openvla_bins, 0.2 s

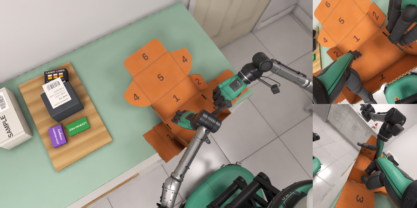R 259 0 961, -22 43 88, -75 50 -43, 0, tips 16 42 121, 17 53 125, 4 54 126, -12 47 120, -27 49 109. L 150 102 953, 20 60 78, 58 57 -59, 96, tips 14 34 110, 21 -125 111, 4 -128 111, -13 -126 109, -29 -121 88. Base. Camera 962, 2 -35 -94

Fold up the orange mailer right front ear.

128 128 128 128 128 128 0 128 128 128 128 128 128 128 128 128 128 128 128 128 128 128 128 127 127 124 130 127 255 128 127 128 128 128 128 128 129 128 128 128 128 128 128 128 128 128 128
